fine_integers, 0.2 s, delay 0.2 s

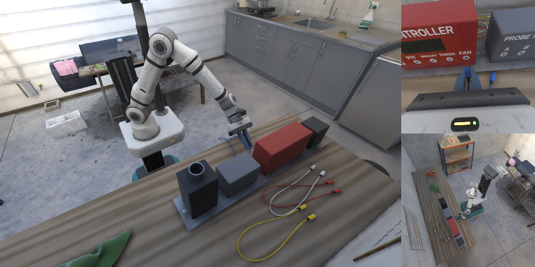R 539 360 960, 79 0 -61, 0 -100 0, 11. Base. Camera 940 -99 1596, -64 34 -69, 50 86 -4
53851,35978,95952,28208,4,13784,1131,0,0,0

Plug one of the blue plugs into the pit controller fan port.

55551,36256,96324,28209,-1,13779,21,6,-2,-5
